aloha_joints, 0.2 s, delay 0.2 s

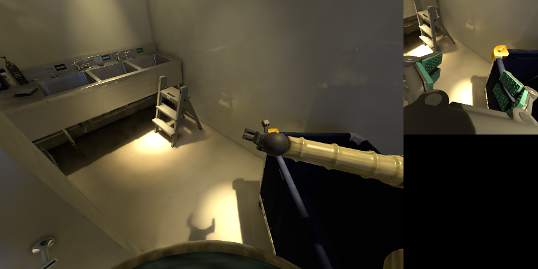R joints 70 72 99 135 25 74 95, 689 -331 228, 79 -14 -59, -30 -94 -18, 111. Torso joints 771. Base. Head -5 42. Camera 134 -8 766, 74 -6 -67, -9 -100 0
[1.224, 1.263, 1.721, 2.355, 0.444, 1.295, 1.657, 1.00, 0.771, 0.000, 0.000, 0.000, -0.087, 0.732]

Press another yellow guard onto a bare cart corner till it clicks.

[1.224, 1.264, 1.721, 2.356, 0.443, 1.295, 1.658, 1.00, 0.771, -0.073, 0.000, 0.002, -0.088, 0.732]
